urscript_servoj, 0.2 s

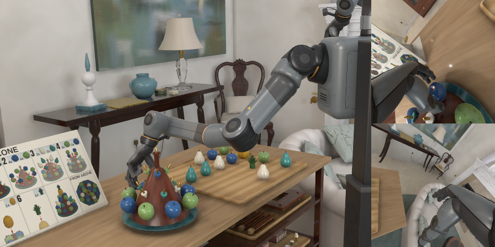R joints 84 56 -43 99 -111 99 -126, 544 -65 505, 0 0 -100, 100 0 0, 96, tips 17 -13 122, 29 106 123, 6 107 125, -18 107 121. L joints -24 41 35 85 22 -84 27, 172 734 89, -43 -20 -88, -29 -89 34, 62, tips 17 -6 124, 27 -85 125, 6 -85 125, -13 -41 61. Torso joints 750. Base. Camera -1316 632 645, 97 -3 -23, -4 -100 -4
servoj([1.4676, 0.9740, -0.7469, 1.7329, -1.9440, 1.7309, -2.1957]) # right
rq_move(0) # right
set_thumb([0.017, -0.013, 0.122]) # right
set_index([0.029, 0.106, 0.123]) # right
set_middle([0.006, 0.107, 0.125]) # right
set_ring([-0.018, 0.107, 0.121]) # right
servoj([-0.4102, 0.7092, 0.6114, 1.4810, 0.3918, -1.4628, 0.4742]) # left
rq_move(91) # left
set_thumb([0.017, -0.006, 0.124]) # left
set_index([0.027, -0.085, 0.125]) # left
set_middle([0.006, -0.085, 0.125]) # left
set_ring([-0.013, -0.041, 0.061]) # left
set_torso([0.750])
set_base([0.000, 0.000, 0.0000])

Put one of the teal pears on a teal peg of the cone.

servoj([1.4666, 0.9757, -0.7460, 1.7344, -1.9432, 1.7306, -2.1958]) # right
servoj([-0.4070, 0.7231, 0.6418, 1.5321, 0.3970, -1.5146, 0.4864]) # left
rq_move(89) # left
set_middle([0.006, -0.086, 0.125]) # left
set_ring([-0.013, -0.040, 0.066]) # left
set_base([0.000, 0.000, 0.0003])
